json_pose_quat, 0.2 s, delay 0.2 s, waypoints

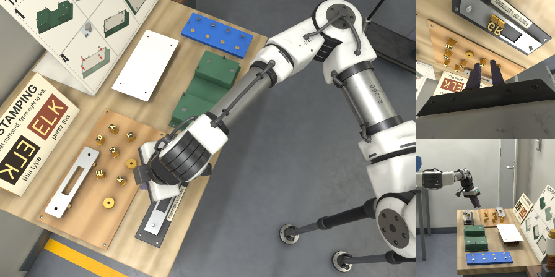R 711 80 89, 38 6 -92, -64 74 -21, 22. Base. Camera 566 232 771, 8 -41 -91, -91 -40 10
{"arm": {"position": [0.711, 0.080, 0.089], "rotation": [0.193, -0.360, 0.912, -0.041], "gripper": 0.022}, "base": [0.000, 0.000, 0.000]}

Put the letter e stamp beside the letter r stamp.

{"arm": {"position": [0.769, 0.088, 0.089], "rotation": [0.197, 0.048, 0.978, 0.043]}}
